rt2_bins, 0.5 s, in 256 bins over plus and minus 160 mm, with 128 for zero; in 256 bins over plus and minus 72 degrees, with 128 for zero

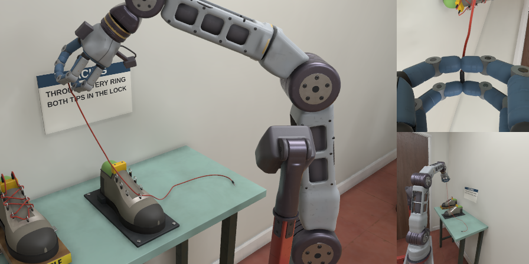R 631 493 446, 39 60 -70, -92 21 -33, 0, tips 19 -8 128, 18 5 128, -18 6 131, -18 -8 131. Base. Camera -189 696 697, 76 -51 -41, -55 -84 2

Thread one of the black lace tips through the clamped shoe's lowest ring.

0 128 136 136 133 133 122 255 128 122 131 128 136 133 128 136 133 128 120 133 128 128 128
